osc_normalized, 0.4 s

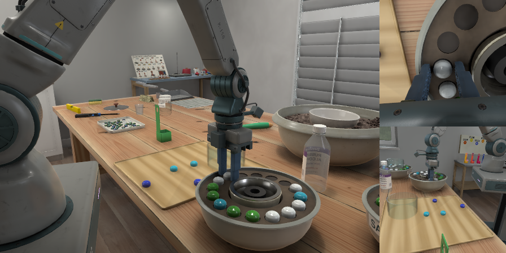R 480 157 96, 1 0 -100, 35 -94 0, 34. Camera 235 -447 398, 23 94 -27, 97 -25 -2

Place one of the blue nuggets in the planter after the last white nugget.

[-0.054, 0.156, 0.204, 0.000, 0.000, -0.119, 0.39]
